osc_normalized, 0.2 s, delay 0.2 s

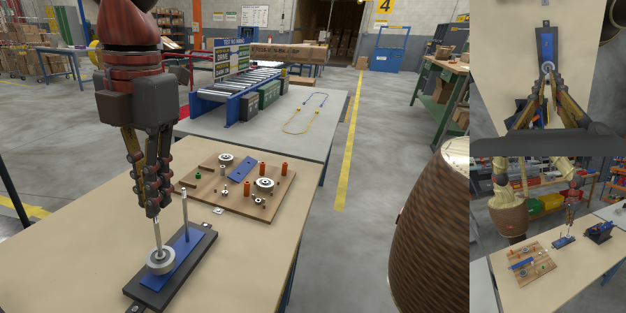R 450 479 167, 1 1 -100, -94 -34 -1, 13. Base. Camera 145 611 396, 63 -63 -45, -70 -72 3

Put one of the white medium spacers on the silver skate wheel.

[0.000, 0.000, 0.000, 0.000, 0.000, 0.000, 0.87, 0.000, 0.000, 0.000]
